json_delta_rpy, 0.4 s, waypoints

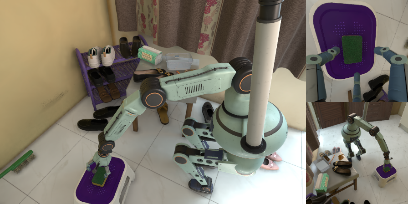R 573 328 297, 25 14 -96, 88 -45 16, 93, tips 0 -55 147, 47 27 147, -47 27 147. Camera 109 763 1348, 24 -68 -69, -94 -34 1

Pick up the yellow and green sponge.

{"arm": {"position": {"x": 1.0, "y": 1.9, "z": -25.9}, "rotation": {"roll": 0.3, "pitch": -0.9, "yaw": -0.5}, "thumb": {"thumb_x": 0.0, "thumb_y": -0.2, "thumb_z": 0.0}, "index": {"index_x": -0.3, "index_y": -0.2, "index_z": -0.1}, "middle": {"middle_x": -0.4, "middle_y": 0.1, "middle_z": 0.0}}}
